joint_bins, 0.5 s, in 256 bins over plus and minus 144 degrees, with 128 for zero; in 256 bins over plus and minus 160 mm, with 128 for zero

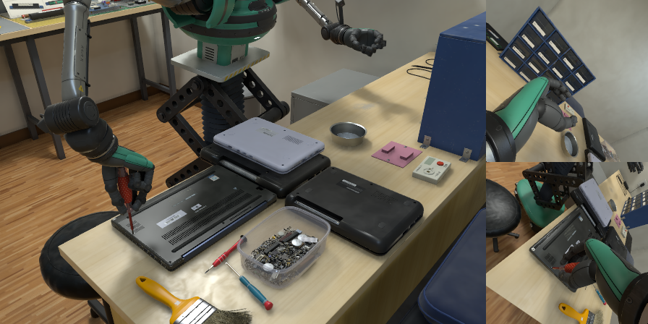R joints 15 116 -67 77 -14 68 24, 207 -647 90, 12 -19 -97, 3 98 -18, 10, tips 16 32 124, 24 58 125, 6 56 125, -10 43 56, -22 42 51. L joints -66 59 31 137 41 22 95, 363 212 207, 37 -93 -2, -93 -36 -3, 42, tips 15 -18 124, 23 -75 126, 6 -75 125, -10 -40 66, -21 -39 60. Torso joints 228. Base. Camera 765 -1092 584, -47 72 -51, 84 54 -2

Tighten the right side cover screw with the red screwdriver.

130 133 122 135 142 115 145 2 128 128 128 128 128 128 128 128 128 128 128 128 128 128 128 128 128 128 128 128 128 128 112 128 128 128 128 128 128 128 128 128 128 128 128 128 128 128 128 128 128 128
